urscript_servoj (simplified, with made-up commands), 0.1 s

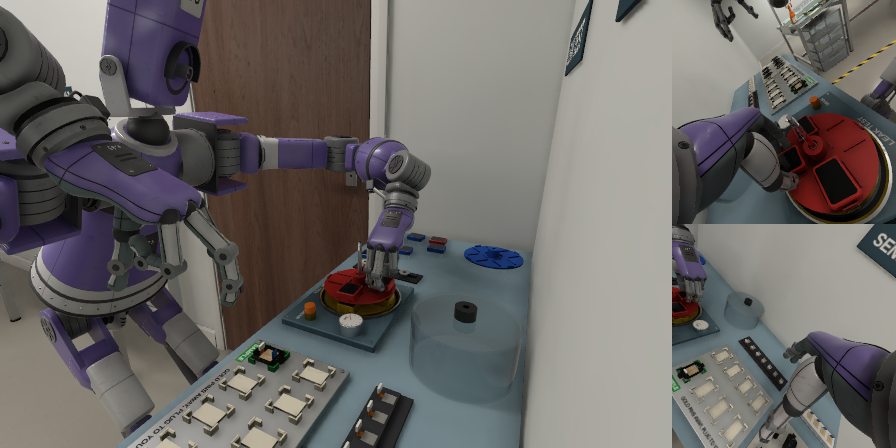R joints 97 65 -28 128 83 -97 33, 447 -230 1033, -1 0 -100, 94 35 0, 96, tips 15 -12 123, 24 105 124, 6 106 125, -10 40 67. L joints 116 57 -85 97 116 -66 -56, 503 173 869, 0 -1 -100, -3 100 -1, 38, tips 15 -19 125, 24 -71 126, 7 -72 126, -10 -42 56. Torso joints 326. Base. Camera 734 -423 1193, -46 83 -31, 88 48 -2
right: servoj([1.7001, 1.1264, -0.4891, 2.2288, 1.4401, -1.6938, 0.5791])
right: rq_move(0)
right: set_thumb([0.015, -0.012, 0.123])
right: set_index([0.024, 0.105, 0.124])
right: set_middle([0.006, 0.106, 0.125])
right: set_ring([-0.010, 0.040, 0.067])
left: servoj([2.0228, 1.0027, -1.4855, 1.6969, 2.0230, -1.1458, -0.9700])
left: rq_move(155)
left: set_thumb([0.015, -0.019, 0.125])
left: set_index([0.024, -0.071, 0.126])
left: set_middle([0.007, -0.072, 0.126])
left: set_ring([-0.010, -0.042, 0.056])
set_torso([0.326])
set_base([0.000, 0.000, 0.0000])

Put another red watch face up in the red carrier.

right: servoj([1.6984, 1.1267, -0.4895, 2.2297, 1.4392, -1.6927, 0.5796])
right: set_index([0.023, 0.106, 0.124])
right: set_ring([-0.010, 0.040, 0.066])
left: servoj([2.0435, 1.0356, -1.4915, 1.7179, 2.0181, -1.1314, -0.9203])
left: rq_move(122)
left: set_thumb([0.015, -0.012, 0.125])
left: set_index([0.024, -0.080, 0.126])
left: set_middle([0.007, -0.080, 0.126])
left: set_ring([-0.010, -0.041, 0.059])
